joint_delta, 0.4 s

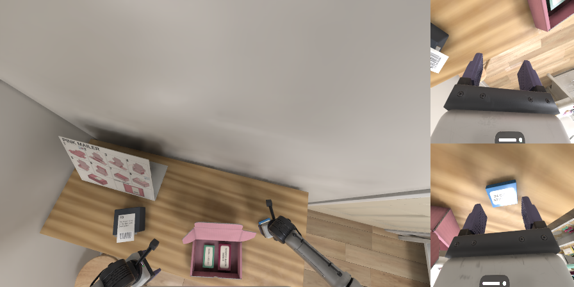R joints -21 35 -38 101 13 -64 24, 159 -249 60, 0 0 -100, 33 -95 0, 68. L joints -49 47 -27 128 15 -56 -2, 37 247 181, -1 -21 -98, -74 -66 15, 68. Torso joints 734. Base. Head 0 69. Camera 216 0 977, 36 0 -93, 0 -100 0

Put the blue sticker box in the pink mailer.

R518486490454500526481512 L500501500500501500500500 B500500500 E499500
